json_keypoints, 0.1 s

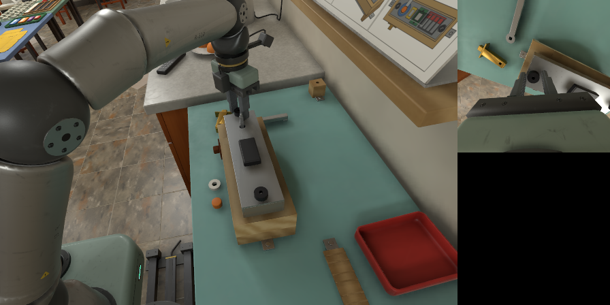R 466 344 134, 0 0 -100, 48 -87 0, 32. Camera 423 -174 524, 0 70 -71, 98 -13 -13
{"arm": {"points": [466.0, 343.8, 254.1, 453.2, 366.8, 134.2, 478.6, 321.0, 134.1]}}

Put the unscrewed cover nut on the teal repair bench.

{"arm": {"points": [465.9, 343.9, 254.2, 457.4, 359.1, 134.3, 474.1, 328.9, 134.2]}}
